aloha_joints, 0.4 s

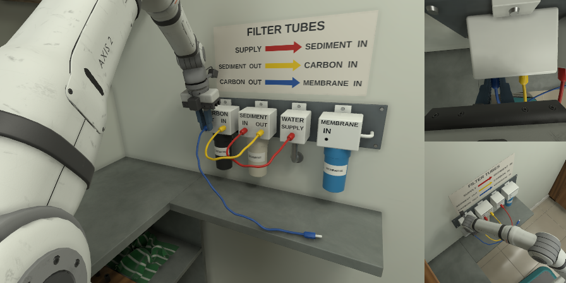R joints -28 45 74 -6 49 25, 682 308 236, 22 2 -97, 11 -99 0, 15. Torso joints 574. Camera 59 -200 483, 74 58 -35, 60 -80 -6
[-0.486, 0.788, 1.295, -0.112, 0.857, 0.437, 0.13, 0.574]

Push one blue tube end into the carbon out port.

[-0.479, 0.819, 1.240, -0.121, 0.853, 0.434, 0.08, 0.574]
